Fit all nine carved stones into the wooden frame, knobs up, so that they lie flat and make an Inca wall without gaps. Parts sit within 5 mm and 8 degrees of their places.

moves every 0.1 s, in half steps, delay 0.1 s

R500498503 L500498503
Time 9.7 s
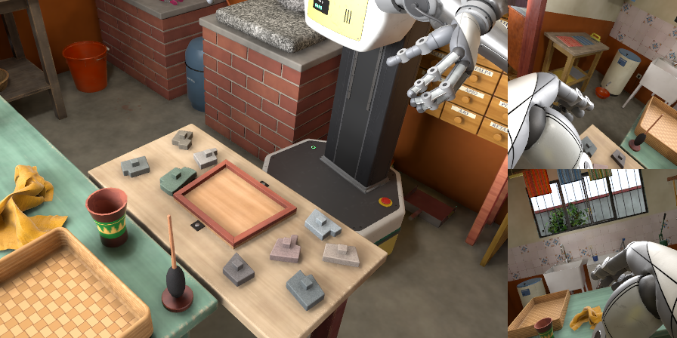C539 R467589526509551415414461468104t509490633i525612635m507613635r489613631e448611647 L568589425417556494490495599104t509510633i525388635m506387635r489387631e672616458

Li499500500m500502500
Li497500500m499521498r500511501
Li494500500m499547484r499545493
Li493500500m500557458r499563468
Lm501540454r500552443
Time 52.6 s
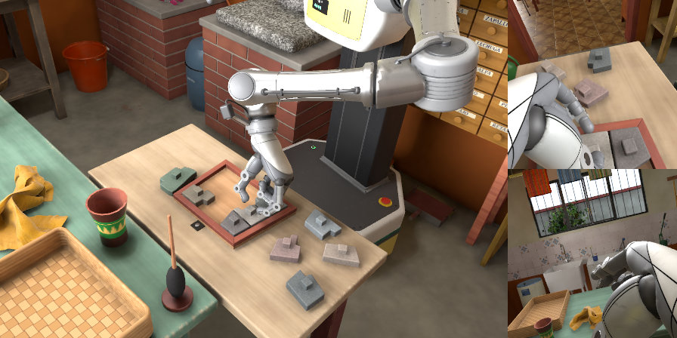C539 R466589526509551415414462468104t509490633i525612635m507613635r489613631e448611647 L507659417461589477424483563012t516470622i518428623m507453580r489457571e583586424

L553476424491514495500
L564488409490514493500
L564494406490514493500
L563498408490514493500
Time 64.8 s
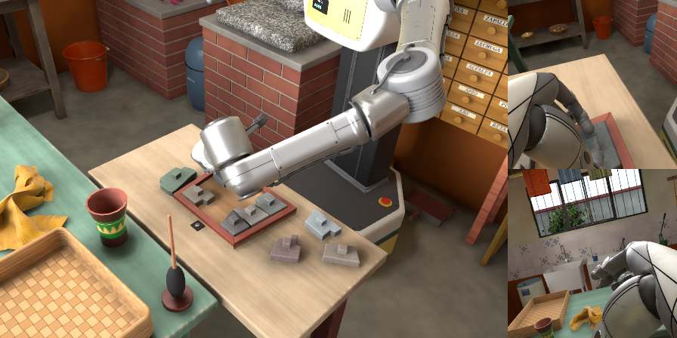C539 R466589526509551415414461468104t509490633i525612635m507613635r489613631e448610648 L493662449534590529573495431012t517469622i518430623m507452568r489453561e573593427

Li500499500m500500506r500501506
Lm500500507r500501506
Lm500500506r500501505
Lm500501505r500502504
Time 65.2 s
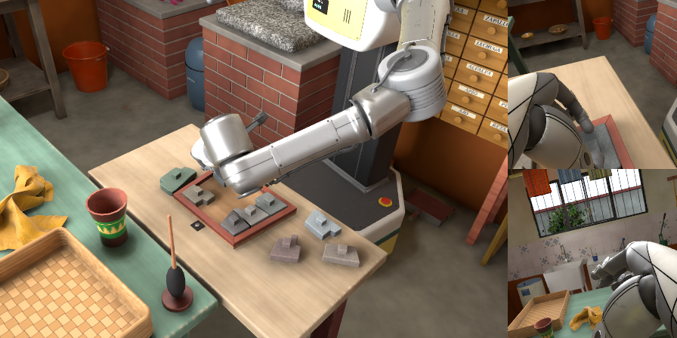C539 R466589526509551415414461468104t509490633i525612635m507613635r489613631e448610648 L493661449534590529573495431012t516469622i518429623m507453577r489455568e573593427

Lm500500502r500501503
L503500500m500500502
hold
hold
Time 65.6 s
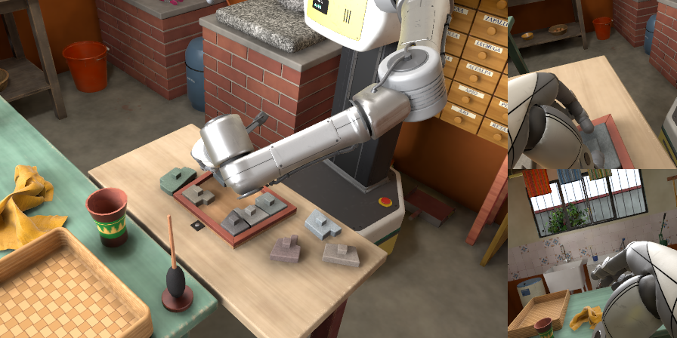C539 R466589526509551415414461468104t509490633i525612635m507613635r489613631e448610648 L493662449534590529573495431012t516469622i518429623m507453580r489456571e573593427

hold
L507480498500506500500
L514462494499514501500
L524460487497524506500
L531472482497532506500
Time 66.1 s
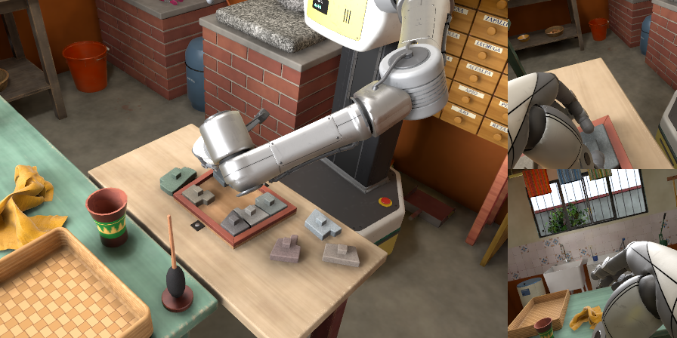C539 R466589526509551415414461468104t509490633i525612635m507613635r489613631e448610648 L495657448535590526568495427012t516469622i518429623m507453580r489456571e574590426

L536484479497536506500
L536494479497536506500
L538498478497536506500
L538498478497538506500
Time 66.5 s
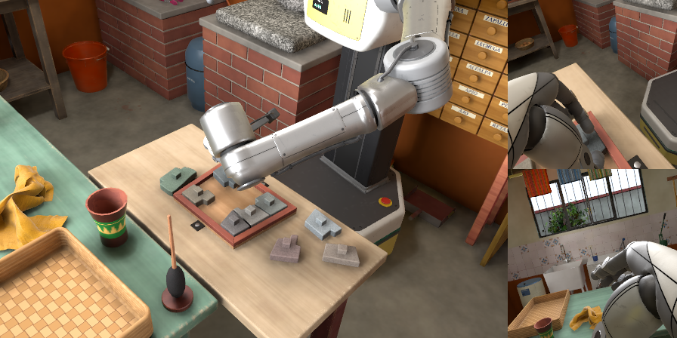C539 R466589526509551415414461468104t509490633i525612635m507613635r489613631e448610648 L502655443535592516548496413012t516469622i518429623m507453580r489456571e575588426

L538498478497538506500
L536498479499538507500
L536498479499536507500
L538496478499536507500
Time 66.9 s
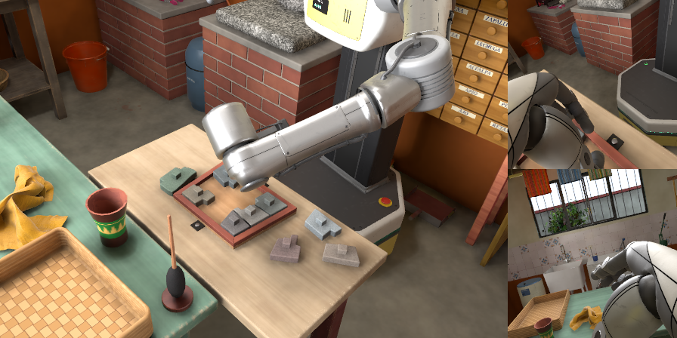C539 R466589526509551415414461468104t509490633i525612635m507613635r489613631e448610648 L510655438533594505523497403012t516469622i518429623m507453580r489456571e576587426

L538496478500538506500
L538498478502538507500
L538498478502536507500
L539498479502536507500
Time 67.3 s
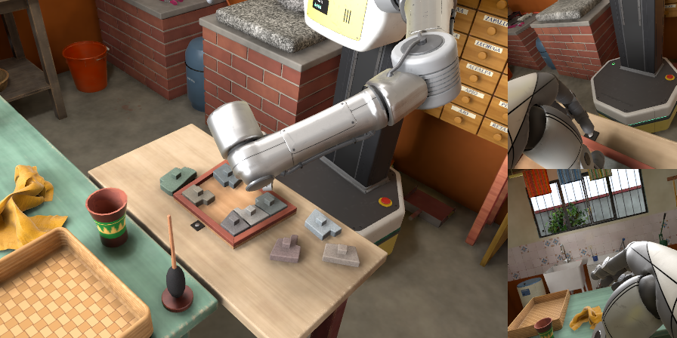C539 R467589526509551415414461468104t509490633i525612635m507613635r489613631e448610648 L516655434529596498500498400012t516469622i518429623m507453580r489456571e577585425

L539498479502536507500
L538498478502536507500
L538498478503538506500
L538498478503538506500
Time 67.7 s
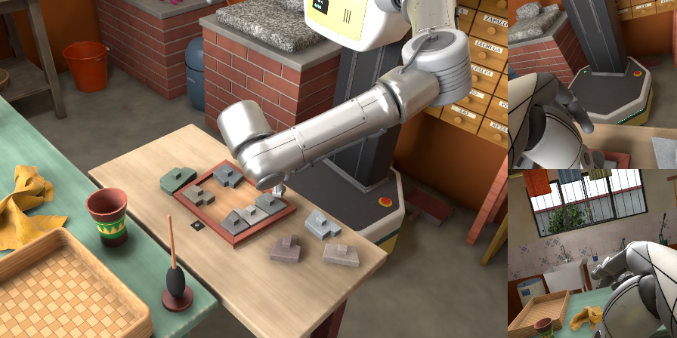C539 R467589526509551415414461468104t509490633i525612635m507613635r489613631e448610648 L523655428522597493475499403012t516469622i518429623m507453580r489456571e581583424

L538498478503536506500
L539498476503536506500
L538498478504536504500
L538498478504536504500
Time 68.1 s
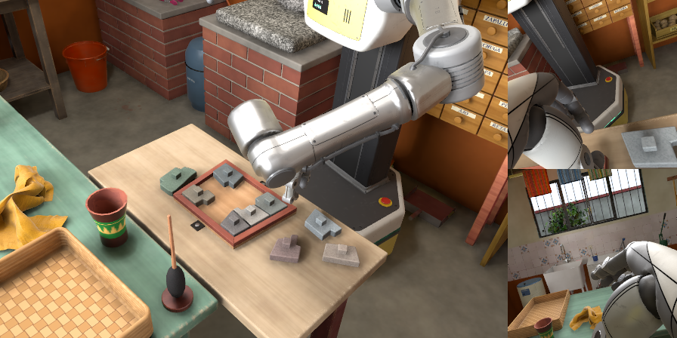C539 R467589526509551415414461468104t509490633i525612635m507613635r489613631e448610648 L532655423514599490447499415012t516469622i518429623m507453580r489456571e586581423

L535506481504534504500
L531514482504530504500
L524522487503522503500
L515524493501512501500
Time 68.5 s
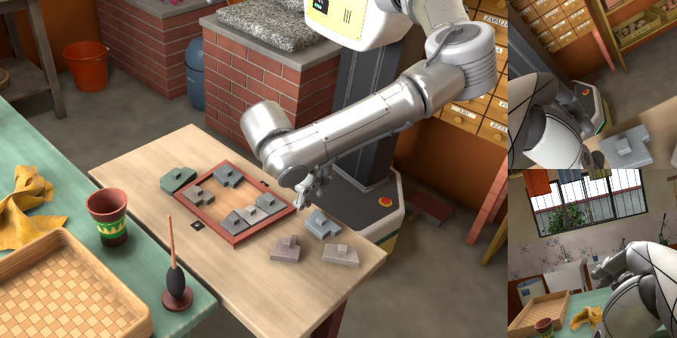C539 R467589526509551415414461468104t509490633i525612635m507613635r489613631e448610648 L538657418509599491429500429012t516469622i518429623m507453580r489456571e590580423

L507516498500506500500
hold
hold
hold
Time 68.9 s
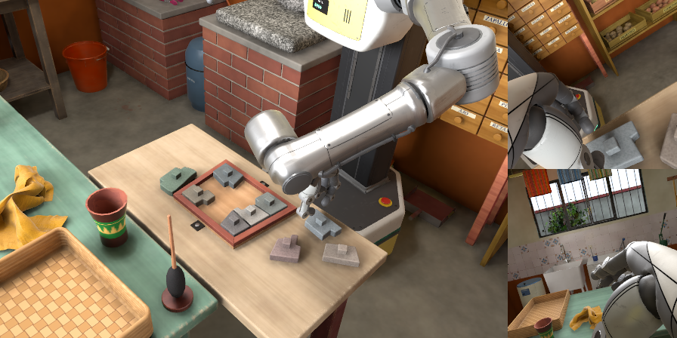C539 R467589526509552415414461468104t509490633i525612635m507613635r489613631e448610648 L539660418508599492426500432012t516469622i518429623m507453580r489456571e590581423

hold
L506506494
L511514488
L514522488499498499500
L512522490t500498500i500501500
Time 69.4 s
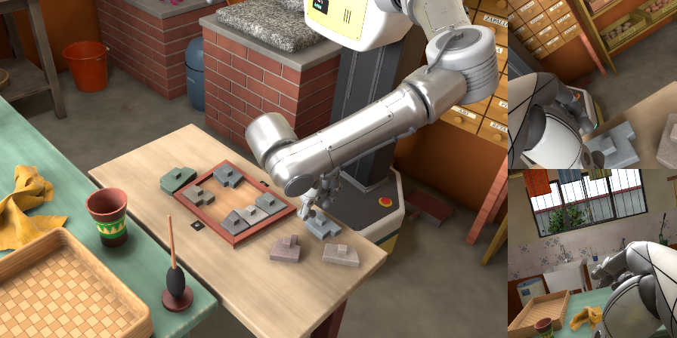C539 R467589526509551415414461468104t509490633i525612635m507613635r489613631e448610648 L540662416508599492427500432012t516469622i518429623m507453580r489456571e590582423

L507518496t501495500i501504500
L504510498
L501504501t501495500i500504500
Lt501495500i500504500
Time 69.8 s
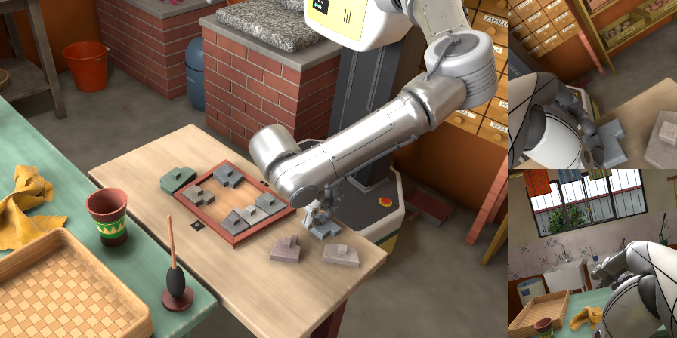C539 R467589526509551415414461468104t509490633i525612635m507613635r489613631e448610648 L542666415509599491427500432006t517465622i519432623m507453580r489456571e590584423

Lt500501500i500504500
Lt500499500i499500500
Lt501494498i501505498m500500499r500500499
Lt501488496i502509495m500500496r500500497
Lt501485494i502514493
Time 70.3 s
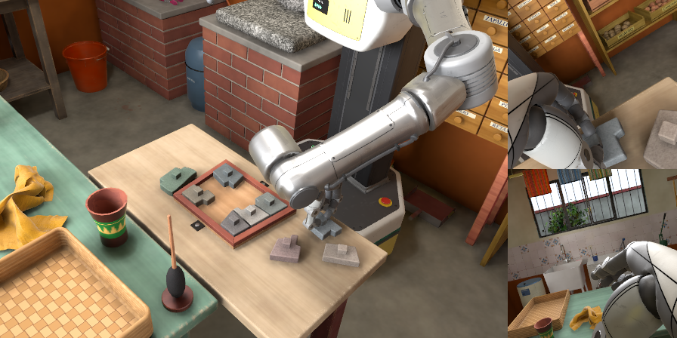C539 R467589526509551415414461468104t509490633i525612635m507613635r489613631e448610648 L542666415509599491427500432002t518462622i519435623m507453580r489456571e590584423

Lt501486495i502513494m500500496r500500497
Lt501486495m500500497r500500497
Lt501486495m500500497r500500497
Lt501487495m500500497r500500497
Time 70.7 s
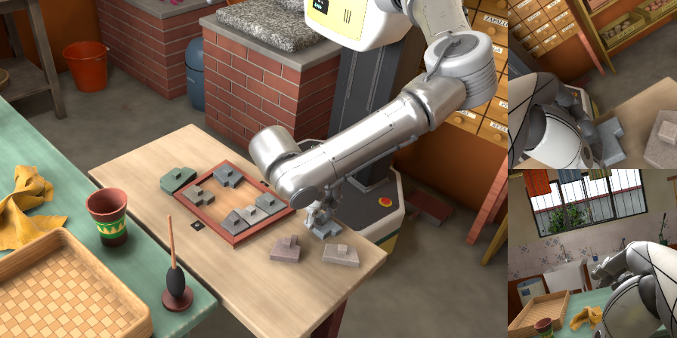C539 R467589526509551415414461468104t509490633i525612635m507613635r489613631e448610648 L542666415509599491427500432001t518461622i519435623m507453575r489456567e590584423

Lt501487495m500500497r500499497
L500496503t501487495m500500497r500499497
Lt501487495m500500497r500499497
Lt501487495m500499497
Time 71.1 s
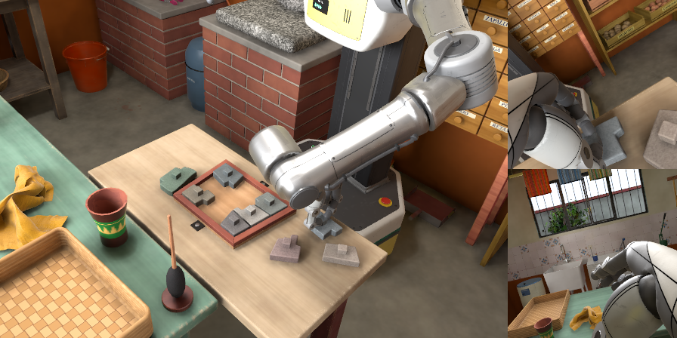C539 R467589526509551415414461468104t509490633i525612635m507613635r489613631e448610648 L542666415509599491427500432001t518461622i519435623m507453571r489455563e590584423

Lt501487495r500499498
L501484501t501487495
L501458501t501487495r500499499e503476500
L496442502500508500500t501487495e497466500
